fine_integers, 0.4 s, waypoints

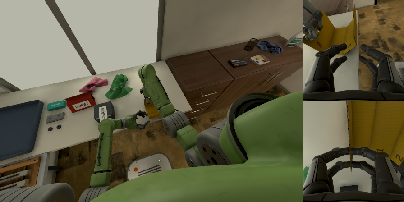R 504 -132 72, -9 0 -100, -100 -1 9, 0, tips 18 -13 129, 18 1 127, -18 1 127, -18 -13 129. L 383 -70 51, 12 -85 -52, -98 -1 -21, 32, tips 18 25 146, 18 -24 146, -18 -25 146, -18 25 146. Base. Head -18 58. Camera 96 -21 754, 50 -16 -85, -30 -95 0
50390,-13190,7185,21830,-21668,-1056,0,1843,-1252,12929,1842,127,12714,-1842,104,12718,-1842,-1301,12901,38336,-7007,5079,15651,-17453,10896,3234,1849,2452,14643,1842,-2382,14648,-1842,-2470,14647,-1842,2457,14623,0,0,0,-3079,10179

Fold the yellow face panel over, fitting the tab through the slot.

50299,-13184,6713,21816,-21635,-1110,0,1843,-680,12666,1842,-697,12194,-1842,-721,12189,-1842,-590,12598,38666,-9569,4827,15602,-17392,10907,2701,1849,2052,14640,1842,-2021,14640,-1842,-2065,14649,-1842,2074,14647,-5,5,0,-3077,10180
